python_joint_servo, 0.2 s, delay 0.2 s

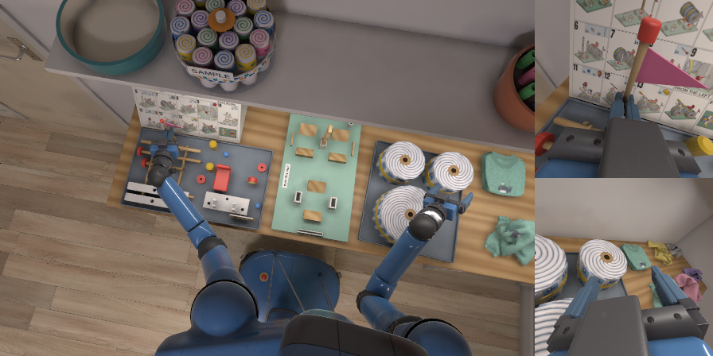R joints 16 0 129 -25 -68 -21, 525 -435 203, 67 -60 -42, -28 -74 61, 94. L joints 47 20 81 44 -50 -52, 603 608 99, 89 18 -41, 17 -98 -5, 7. Torso joints 707. Base. Camera 217 151 1312, 22 4 -98, 18 -98 0
right.servo_j([0.279, -0.004, 2.249, -0.440, -1.189, -0.367])
right.gripper.move(0.094)
left.servo_j([0.827, 0.353, 1.419, 0.775, -0.875, -0.907])
left.gripper.move(0.007)
torso.move(0.707)
base.move(0.000, 0.000, 0.000)

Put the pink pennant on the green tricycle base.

right.servo_j([0.282, -0.004, 2.249, -0.437, -1.189, -0.369])
left.servo_j([0.826, 0.352, 1.446, 0.760, -0.894, -0.883])
left.gripper.move(0.000)
